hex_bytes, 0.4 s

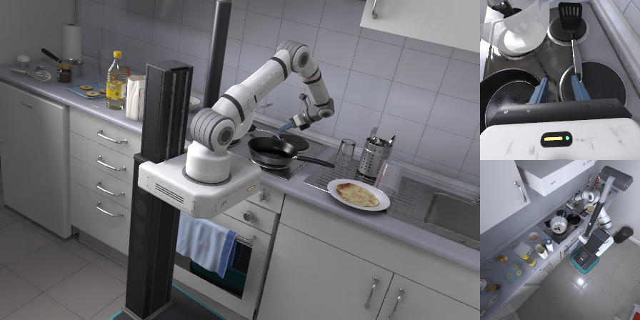R 311 668 1845, -59 68 44, 61 1 79, 47. Base. Camera 771, 7 42 90, 99 -16 0

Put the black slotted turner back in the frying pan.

95DA0FAC47E8880804935800800800
